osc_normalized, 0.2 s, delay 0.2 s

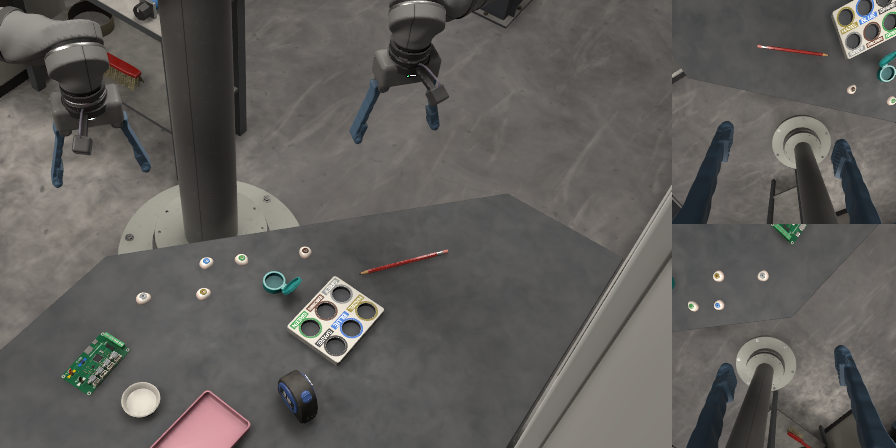R 510 -147 995, 0 0 -100, 19 -98 0, 124. L 454 342 1019, 0 0 -100, 19 -98 0, 124. Camera 1432 63 2048, -60 12 -79, 10 99 7

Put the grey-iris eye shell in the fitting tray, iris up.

[0.003, -0.081, 0.000, 0.000, 0.000, 0.000, -1.00, 0.029, -0.077, -0.019, 0.000, 0.000, -0.070, -0.82]
